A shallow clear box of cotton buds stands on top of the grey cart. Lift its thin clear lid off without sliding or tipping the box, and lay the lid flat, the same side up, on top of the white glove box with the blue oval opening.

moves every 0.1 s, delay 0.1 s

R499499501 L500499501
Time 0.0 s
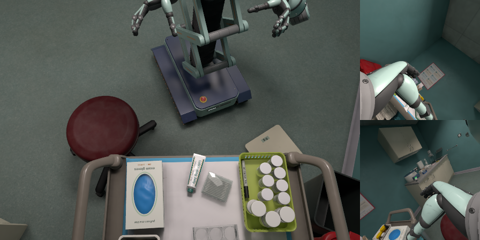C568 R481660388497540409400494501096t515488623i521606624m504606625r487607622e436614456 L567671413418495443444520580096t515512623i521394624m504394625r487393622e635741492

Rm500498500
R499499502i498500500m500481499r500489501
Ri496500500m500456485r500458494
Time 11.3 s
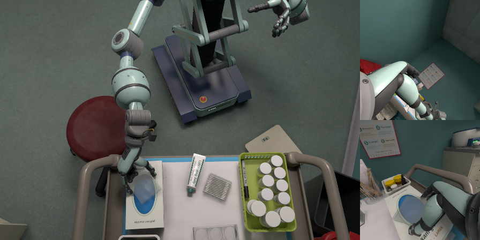C568 R473724287541577450422500437054t515500624i515593626m506545564r490542557e450699410 L567671413418495444444520580096t515512623i521394624m504394625r487393622e635741492

Rt500497500i500504500
Rt500497500
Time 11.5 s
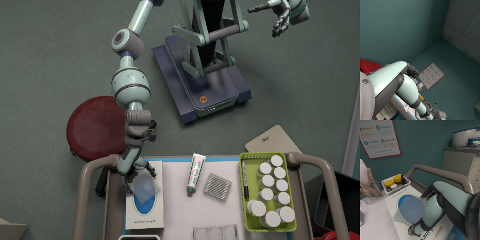C568 R472724287541577450422500437055t515499624i515593626m506545564r490542557e451699410 L567671413418495444444520580096t515512623i521394624m504394625r487393622e635741492

Rt500497500
hold
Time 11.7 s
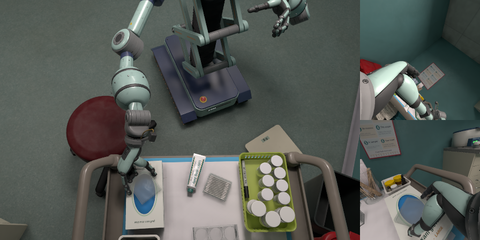C568 R472725287541577450422500437059t515497624i515596626m506545564r490542557e451699410 L567671413418495444444520580096t515512623i521394624m504394625r487393622e635741492

R500495503t499498500i499502500e516500494
R500486504t499500500
R500474508t500497500i500503499m500499503r500499503
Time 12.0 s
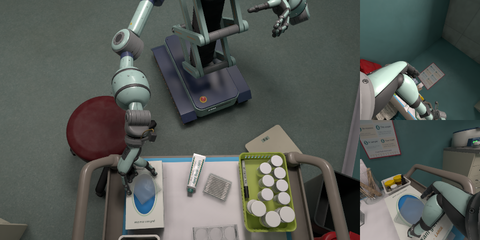C568 R472724287541577450422500437061t515495624i515597626m506545564r490542557e451700410 L567671413418495444444520580096t515512623i521394624m504394625r487393622e635741492

R500462514t500497500i500503499m500500506r500499505
R501456522t500496500i500504499m500500506r500498506
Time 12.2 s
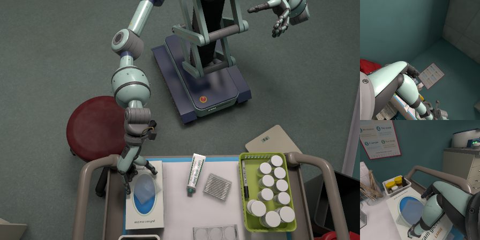C568 R473720288541577450422500437062t515495624i515599626m506544565r490542558e450699410 L567671413418495443444520580096t515512623i521394624m504394625r487393622e635741492

R501455529t500496499i500506498m500500506r500499505
R501462530
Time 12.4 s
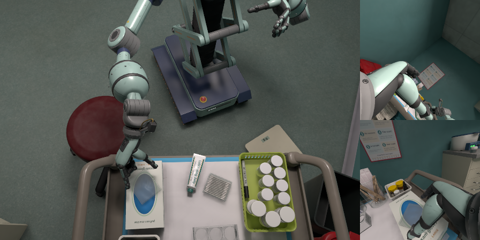C568 R473711292540577450422500437065t515492624i515599626m506544570r490541562e446696411 L567671413418495444444520580096t515512623i521394624m504394625r487393622e635741492

R501472526t500497499i500505498r500500502
R501484518m500500501
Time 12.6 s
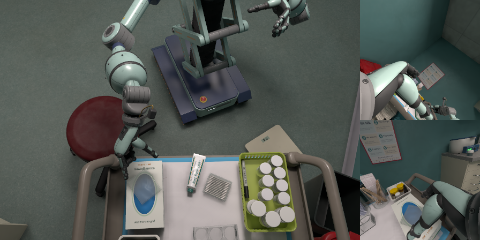C568 R473702298540577450422500437068t515490623i515600625m506544573r490540565e442695413 L567671413418495444444520580096t515512623i521394624m504394625r487393622e635741492

R500493509m500500501
hold
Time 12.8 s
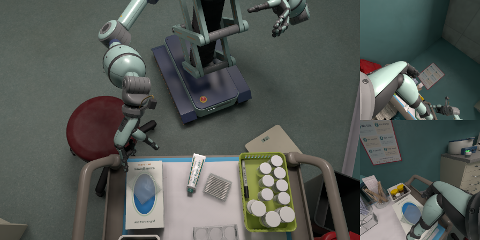C568 R474699302540576450422500437070t515488623i515601625m506544573r490540565e439694414 L567671413418495444444520580096t515512623i521394624m504394625r487393622e635741492

hold
hold
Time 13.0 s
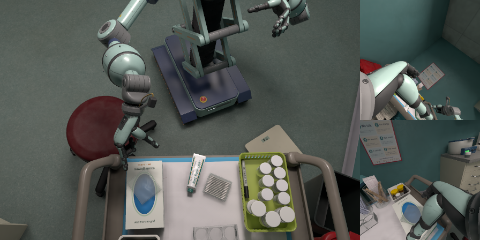C568 R473698302540577450422500437070t515488623i515601625m506544574r490540566e439693414 L567671413418495444444520580096t515512623i521394624m504394625r487393622e635741492

hold
hold
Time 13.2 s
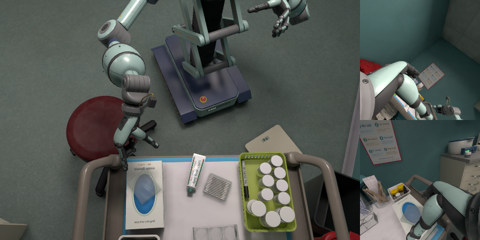C568 R473698302541577450422500437070t515488623i515601625m506544574r490540566e439693414 L567671413418495444444520580096t515512623i521394624m504394625r487393622e635741492

hold
hold
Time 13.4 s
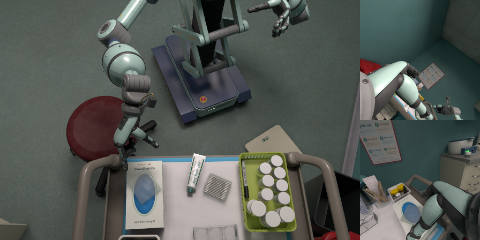C568 R473698302541577450422500437070t515488623i515601625m506544574r490540566e439693414 L567671413418495444444520580096t515512623i521394624m504394625r487393622e635741492

hold
hold
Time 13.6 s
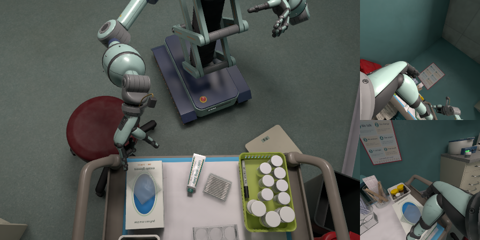C568 R473698302541577450422500437070t515488623i515601625m506544574r490540566e439693414 L567671413418495444444520580096t515512623i521394624m504394625r487393622e635741492

hold
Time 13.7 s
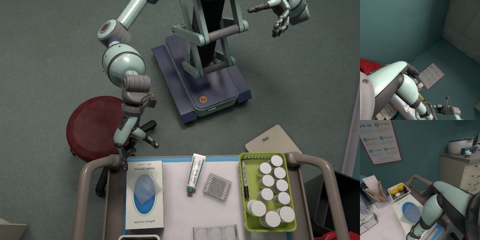C568 R473698302541577450422500437070t515488623i515601625m506544574r490540566e439693414 L567671413418495444444520580096t515512623i521394624m504394625r487393622e635741492

hold
hold
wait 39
done
